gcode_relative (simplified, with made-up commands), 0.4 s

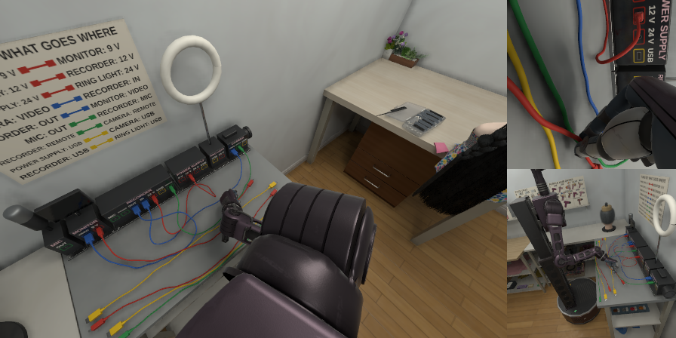R 333 -354 18, -11 -63 -77, 98 -22 3, 0, tips 12 34 106, 14 45 106, 5 37 56, -8 35 50, -18 34 45. Base. Head -59 52. Camera 88 -67 697, 31 -53 -79, -86 -51 0

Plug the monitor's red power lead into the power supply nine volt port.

G91 G1 X-3.1 Y-4.9 Z5.6 A0.1 B0.0 C-1.5 S0.0
